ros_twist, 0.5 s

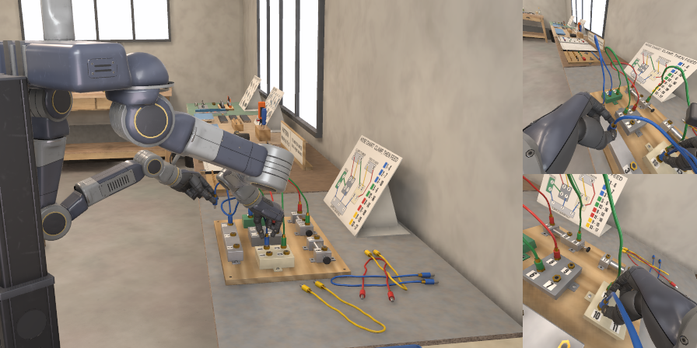R 594 -34 948, 13 23 -97, 86 -51 -1, 7, tips 13 32 125, 16 64 126, 6 45 63, -10 43 56, -22 42 51. L 536 134 1034, 49 -54 -68, -74 -67 0, 1, tips 11 -36 124, 16 -59 126, 7 -45 63, -10 -43 55, -22 -42 51. Base. Camera -515 -1147 1524, 68 69 -25, 71 -70 -1

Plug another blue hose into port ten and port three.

right_twist: {linear: {x: 0.001, y: 0.003, z: 0.005}, angular: {x: -0.31, y: 0.17, z: 0.00}}
right_gripper: {position: 0.008}
right_thumb: {thumb_x: 0.005, thumb_y: -0.003, thumb_z: -0.001}
right_index: {index_x: 0.000, index_y: -0.002, index_z: -0.001}
right_middle: {middle_x: 0.000, middle_y: -0.003, middle_z: 0.015}
right_ring: {ring_x: 0.000, ring_y: -0.004, ring_z: 0.013}
right_little: {little_x: 0.000, little_y: -0.004, little_z: 0.011}
left_twist: {linear: {x: 0.000, y: 0.001, z: 0.000}, angular: {x: 0.00, y: 0.00, z: 0.00}}
left_gripper: {position: 0.000}
left_thumb: {thumb_x: 0.002, thumb_y: 0.000, thumb_z: 0.001}
left_index: {index_x: 0.000, index_y: 0.000, index_z: 0.000}
left_middle: {middle_x: 0.000, middle_y: 0.000, middle_z: 0.000}
left_ring: {ring_x: 0.000, ring_y: 0.000, ring_z: 0.000}
left_little: {little_x: 0.000, little_y: 0.000, little_z: 0.000}
cmd_vel: {linear: {x: 0.000, y: 0.000}, angular: {z: 0.000}}
